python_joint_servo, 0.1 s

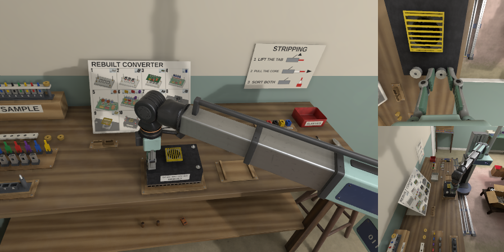R joints 32 92 166 166 0 -92 -36, 722 -418 106, 0 0 -100, -8 100 0, 29. Torso joints 660. Base. Camera 742 155 753, -18 -74 -64, -98 15 9
arm.servo_j([0.558, 1.600, 0.166, 0.166, 0.004, -1.599, -0.635])
arm.gripper.move(0.029)
torso.move(0.660)
base.move(0.000, 0.000, 0.000)

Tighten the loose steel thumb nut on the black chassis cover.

arm.servo_j([0.558, 1.600, 0.166, 0.166, 0.004, -1.602, -1.342])
